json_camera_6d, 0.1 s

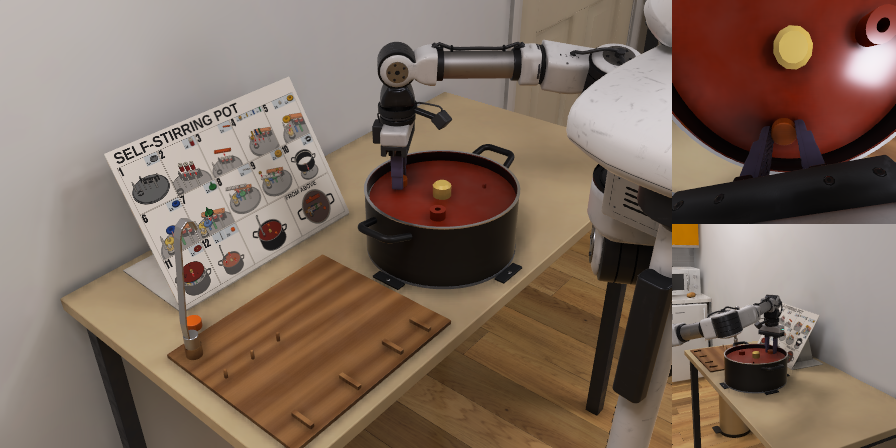R 119 -87 1428, 6 84 54, -22 54 -81, 28. Base. Camera 835, -6 -84 -54
{"arm": {"position": [0.119, -0.087, 1.428], "rotation": [0.974, 0.065, -0.216, -0.216, 0.542, -0.812], "gripper": 0.028}, "base": [0.000, 0.000, 0.000]}

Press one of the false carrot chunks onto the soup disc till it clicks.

{"arm": {"position": [0.119, -0.084, 1.430], "rotation": [0.974, 0.065, -0.215, -0.215, 0.542, -0.812], "gripper": 0.020}, "base": [0.000, 0.000, 0.000]}
